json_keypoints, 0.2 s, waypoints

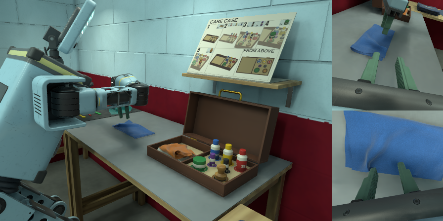R 522 63 81, 13 -4 -99, 33 -94 8, 38. L 478 281 123, 12 -95 -28, -99 -12 -1, 31. Base. Camera -246 -1086 477, 67 70 -25, 72 -69 3
{"right": {"points": [506.6, 67.5, 199.7, 512.4, 90.6, 78.5, 531.8, 35.8, 83.0]}, "left": {"points": [463.2, 395.1, 156.3, 452.3, 277.7, 122.5, 502.8, 283.9, 123.1]}, "base": [0.0, 0.0, 0.000]}

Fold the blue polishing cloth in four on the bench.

{"right": {"points": [518.3, 84.3, 197.4, 522.9, 109.2, 76.5, 535.8, 52.5, 79.4]}, "left": {"points": [463.2, 395.2, 156.3, 452.3, 277.8, 122.5, 502.8, 283.9, 123.1]}}
